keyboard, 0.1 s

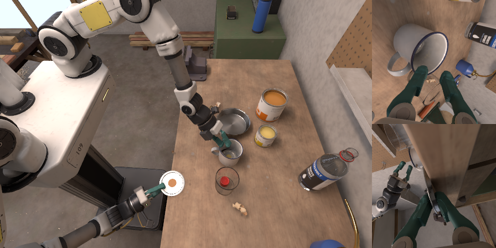R -128 706 212, 84 4 54, -3 100 -1, 2. L 107 594 335, 59 71 -38, 59 -71 -39, 20. Camera 709, -4 81 58, 100 5 0

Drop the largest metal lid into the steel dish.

R> x2
